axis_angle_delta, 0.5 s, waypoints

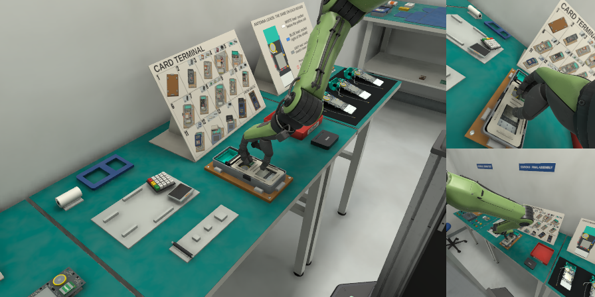R 168 -488 876, 0 0 -100, 3 -100 0, 30, tips 15 24 124, 23 69 125, 6 70 125, -10 40 66. Base. Camera 804 -78 1443, -63 -52 -57, -64 77 0

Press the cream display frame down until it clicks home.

position: 0.0 0.0 0.2; rotation: 0.84 0.43 -0.35 0.1; gripper: 2.8; thumb: 0.0 0.2 0.0; index: 0.0 -0.1 0.0; middle: 0.0 -0.2 0.0; ring: 0.0 0.0 0.0
base: 0.0 0.0 0.0
